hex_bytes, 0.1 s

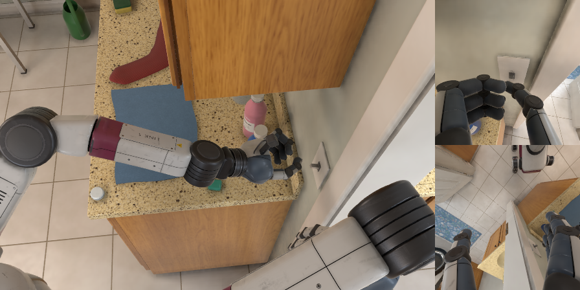R 170 606 119, 0 100 0, -78 0 63, 126, tips 0 -75 145, 23 74 147, 0 74 147, -23 74 147. L 169 802 416, 87 42 24, 23 8 -97, 0, tips 0 1 145, 23 -11 108, 0 -11 108, -23 -11 108. Camera 2013, -1 87 50, 100 1 0

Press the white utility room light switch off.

800800800800800800000800800800800800800800800800800800800826810852800800800FFF800800800800800800800800800800800800
